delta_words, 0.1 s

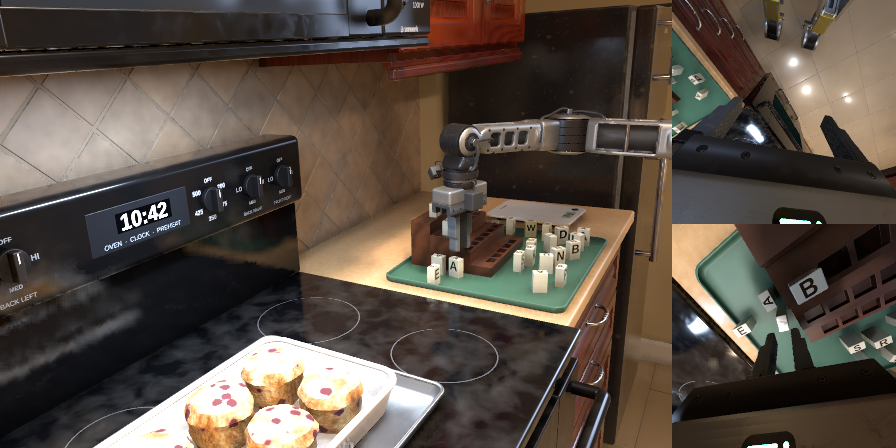R 227 391 1100, 0 100 0, 78 0 62, 21. L 547 193 785, 0 100 0, 25 0 -97, 110. Camera 470, -2 29 96, 100 6 0

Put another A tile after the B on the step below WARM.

R down 12 away 1 tipaway 0 L right 0 tipaway 0
